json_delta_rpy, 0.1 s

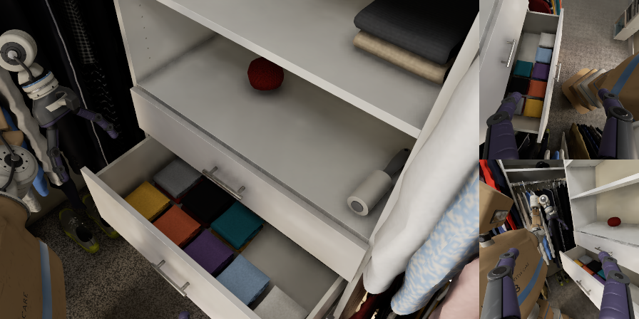R 320 -71 1257, -32 95 -7, 92 29 -25, 126, tips 0 -74 146, 0 74 147. L 175 332 1173, 37 -30 -88, -56 -83 4, 126, tips 0 72 146, 0 -71 147. Camera 446 -265 1848, 5 64 -77, 100 -6 1

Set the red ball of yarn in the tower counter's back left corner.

{"left": {"position": {"x": 19.2, "y": 9.7, "z": -2.7}, "rotation": {"roll": -1.8, "pitch": -2.1, "yaw": 3.0}, "grip": 0.90, "thumb": {"thumb_x": 0.0, "thumb_y": -4.4, "thumb_z": 2.2}, "index": {"index_x": 0.0, "index_y": 8.1, "index_z": 3.3}}}
